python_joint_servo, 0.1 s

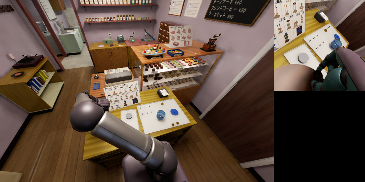R joints -56 54 -30 74 -11 71 116, 543 244 324, 1 0 -100, 23 -97 0, 12, tips 15 27 124, 15 64 125, 7 45 63, -10 42 56, -22 42 51. Torso joints 909. Base. Camera 21 132 979, 68 -22 -70, -30 -95 0
arm.servo_j([-0.970, 0.942, -0.518, 1.285, -0.197, 1.232, 2.030])
arm.gripper.move(0.012)
arm.move_thumb(0.015, 0.027, 0.124)
arm.move_index(0.015, 0.064, 0.125)
arm.move_middle(0.007, 0.045, 0.063)
arm.move_ring(-0.010, 0.042, 0.056)
arm.move_little(-0.022, 0.042, 0.051)
torso.move(0.909)
base.move(0.000, 0.000, 0.000)

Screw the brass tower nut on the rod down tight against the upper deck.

arm.servo_j([-0.892, 1.050, -0.533, 1.070, -0.022, 1.530, 2.269])
arm.gripper.move(0.000)
arm.move_thumb(0.015, 0.028, 0.124)
arm.move_index(0.015, 0.063, 0.125)
arm.move_ring(-0.011, 0.042, 0.057)
